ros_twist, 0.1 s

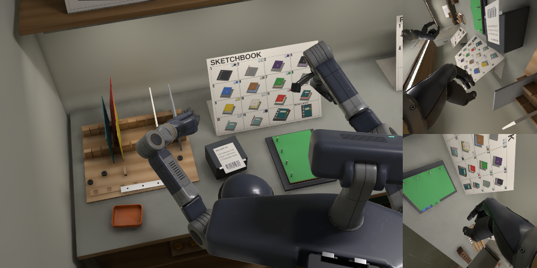R 621 19 290, -10 -65 -75, 73 47 -50, 9, tips 15 30 124, 15 64 126, 6 44 74, -10 40 66, -21 39 60. L 513 487 217, 85 31 -42, -33 94 3, 11, tips 15 -34 124, 23 -60 125, 6 -60 125, -10 -40 66, -22 -39 59. Base. Camera -494 141 1422, 61 18 -77, 23 -97 -4

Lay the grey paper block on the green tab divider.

right_twist: {linear: {x: 0.000, y: 0.000, z: 0.000}, angular: {x: 0.00, y: 0.00, z: 0.00}}
right_gripper: {position: 0.009}
right_thumb: {thumb_x: 0.000, thumb_y: 0.000, thumb_z: 0.000}
right_index: {index_x: 0.000, index_y: 0.000, index_z: 0.000}
right_middle: {middle_x: 0.000, middle_y: 0.000, middle_z: 0.000}
right_ring: {ring_x: 0.000, ring_y: 0.000, ring_z: 0.000}
right_little: {little_x: 0.000, little_y: 0.000, little_z: 0.000}
left_twist: {linear: {x: 0.068, y: 0.109, z: -0.057}, angular: {x: -0.18, y: -0.07, z: 0.01}}
left_gripper: {position: 0.011}
left_thumb: {thumb_x: 0.000, thumb_y: 0.000, thumb_z: 0.000}
left_index: {index_x: 0.000, index_y: 0.000, index_z: 0.000}
left_middle: {middle_x: 0.000, middle_y: 0.000, middle_z: 0.000}
left_ring: {ring_x: 0.000, ring_y: 0.000, ring_z: 0.000}
left_little: {little_x: 0.000, little_y: 0.000, little_z: 0.000}
cmd_vel: {linear: {x: 0.000, y: 0.000}, angular: {z: 0.00}}
